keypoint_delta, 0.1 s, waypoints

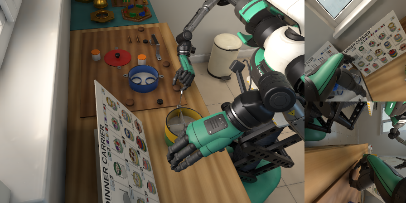R 139 778 804, -50 75 -43, 65 -1 -76, 21, tips 15 22 124, 15 72 125, 6 44 75, -10 40 66, -21 39 60. L 113 487 289, 0 100 0, 98 0 18, 96, tips 15 12 123, 21 -106 124, 4 -106 125, -13 -107 122, -28 -104 102. Base. Camera 802, 2 74 67, 100 -2 0

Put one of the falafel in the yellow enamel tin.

R500499500511500488489501513t500506499i500494499m500500498r500500497l501500498 L500500500 B500500500
